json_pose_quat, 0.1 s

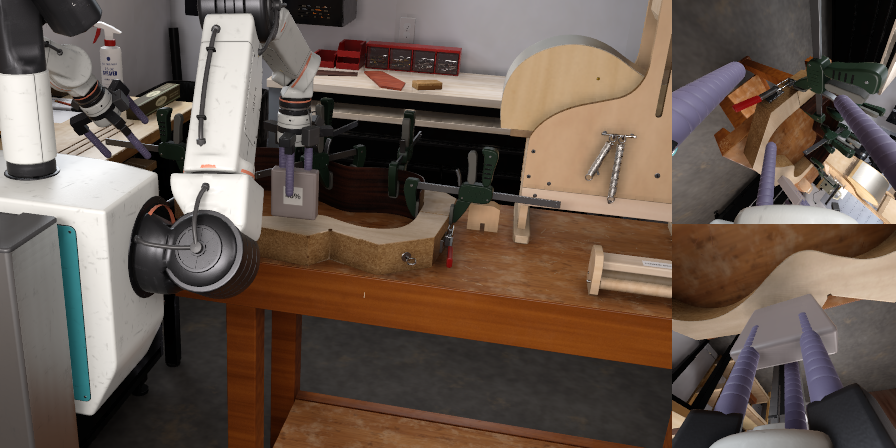R 658 -191 158, 0 0 -100, 51 -86 0, 44. L 767 218 177, 57 -26 -78, 79 -9 61, 116. Camera -821 -591 712, 90 19 -38, 22 -97 4
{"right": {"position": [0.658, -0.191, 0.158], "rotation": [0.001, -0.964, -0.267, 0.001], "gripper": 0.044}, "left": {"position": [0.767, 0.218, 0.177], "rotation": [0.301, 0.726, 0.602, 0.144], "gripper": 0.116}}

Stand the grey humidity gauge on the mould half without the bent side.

{"right": {"position": [0.658, -0.191, 0.155], "gripper": 0.039}, "left": {"position": [0.768, 0.218, 0.177], "rotation": [0.301, 0.726, 0.602, 0.145]}}
